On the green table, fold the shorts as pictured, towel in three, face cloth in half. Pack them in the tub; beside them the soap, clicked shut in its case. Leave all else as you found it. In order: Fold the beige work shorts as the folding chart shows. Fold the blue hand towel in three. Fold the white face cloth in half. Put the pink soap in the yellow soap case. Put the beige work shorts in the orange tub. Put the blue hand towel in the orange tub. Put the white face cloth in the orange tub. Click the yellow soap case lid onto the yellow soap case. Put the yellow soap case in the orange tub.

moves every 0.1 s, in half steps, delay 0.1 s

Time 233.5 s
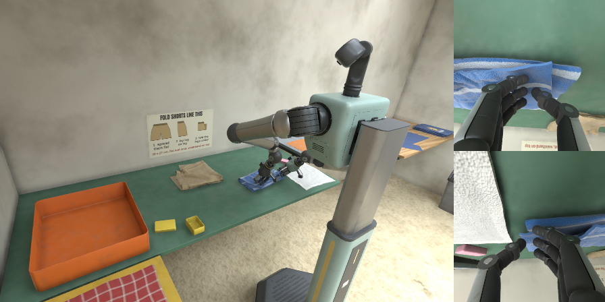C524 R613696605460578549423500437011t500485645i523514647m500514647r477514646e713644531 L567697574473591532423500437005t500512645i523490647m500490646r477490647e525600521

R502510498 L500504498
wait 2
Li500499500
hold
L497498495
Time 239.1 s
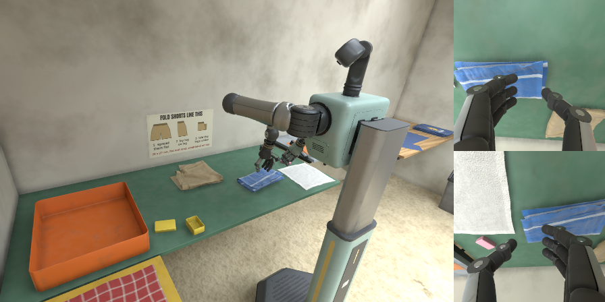C524 R615668594478593530420500441045t500468645i523531647m500531647r477531647e697649529 L569668564492599511420500440044t500531645i523470647m500470646r477470647e518565525

Rt500487500i500512500m500512500r500512500 Lt500513500i500488500m500488500r500488500
Rt500487500i500512500m500512500r500512500 Lt500513500i500488500m500488500r500488500
Rt500487500i500512500m500512500r500512500 Lt500513500i500488500m500488500r500488500
Lt500510500i500491500m500491500r500491500
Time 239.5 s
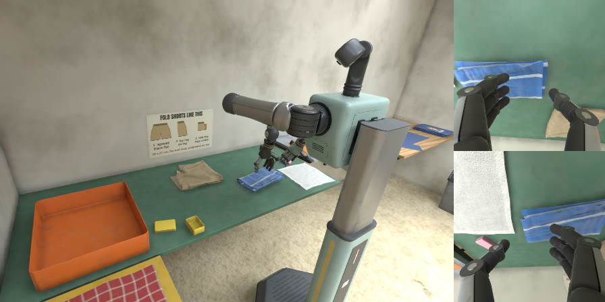C524 R615668594478593530420500441072t500455645i523544647m500545647r477545647e697649530 L569668564492599511420500440071t500545645i523456647m500456646r477456647e518565525

Li500494500
hold
hold
B499498500
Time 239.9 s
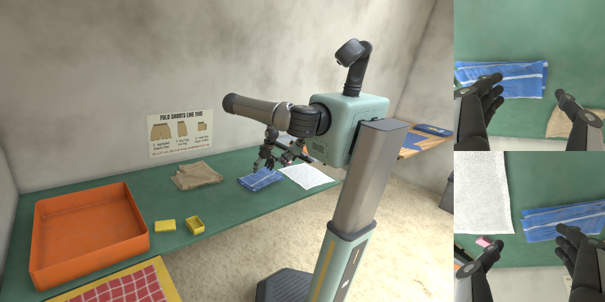C524 R615668594478593530420500441089t500446645i523552647m500553647r477553647e697649529 L569668564492599511420500440088t500554645i523447647m500448647r477448647e518565525

B498492500
B496482500
B494471500
B492461500
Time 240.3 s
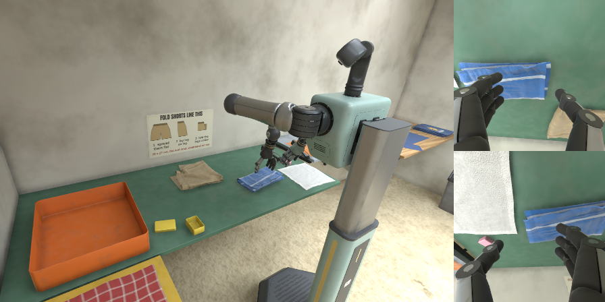C524 R619668595478593530420501441089t500446645i523553647m500553647r477553647e700649531 L572668565492599512420501440089t500554645i523447647m500448647r477448647e521565526

R510500502 B491453500
B489446500
B488441500
B487437500
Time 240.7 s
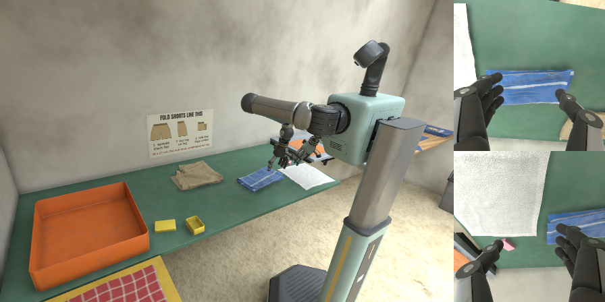C524 R641668603478593530419500441089t500446645i523553647m500553647r477553647e719649538 L594668574492599511420500440089t500554645i523447647m500448647r477448647e540565533

B486435500
L502498498 B486435500
B487436499
B487438499
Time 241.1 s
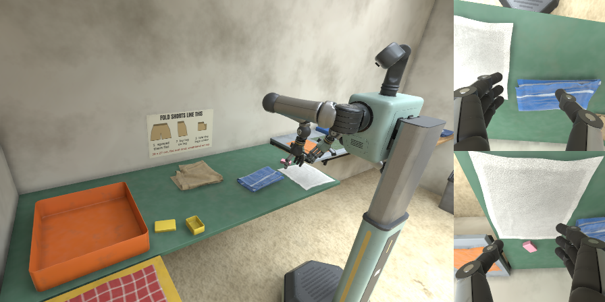C524 R668668614478593530420500441089t500446645i523553647m500553647r477553647e746649548 L621668584491599511420500440089t500554645i523447647m500448647r477448647e567565543

B488442500
B489448500
B491456500
B493464500
